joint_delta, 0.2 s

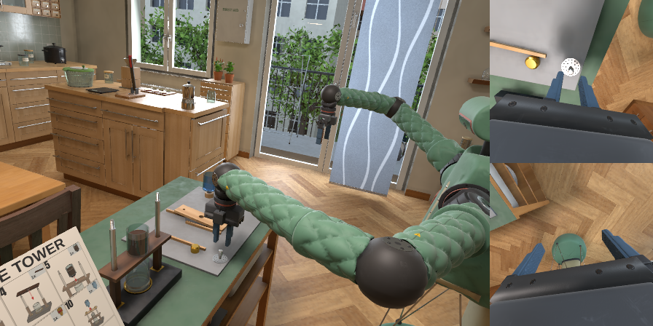R joints 115 49 -94 115 -69 97 -114, 658 -186 261, 0 0 -100, 0 -100 0, 110. L joints 120 75 -120 104 97 -87 125, 700 565 79, 0 0 -100, -99 -13 0, 30. Torso joints 452. Base. Camera 244 1307 660, 45 -82 -35, -86 -51 10

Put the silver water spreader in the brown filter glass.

L488501498500494512500500 B500500500
